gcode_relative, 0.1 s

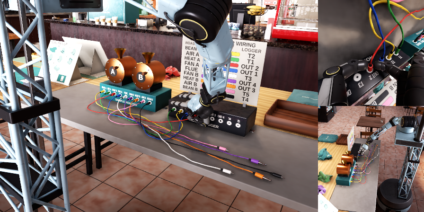R 662 -176 47, 41 56 -72, -10 81 58, 13, tips 0 -19 157, 30 118 163, 0 17 159, -30 117 163. Base. Camera -430 -819 586, 73 57 -36, 62 -78 3

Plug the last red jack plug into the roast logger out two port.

G91 G1 X-3.3 Y-2.0 Z3.6 A0.0 B0.0 C0.0 S19.8
M100 (thumb) 0.0 1.8 0.4
M100 (middle) 0.0 -1.2 0.5
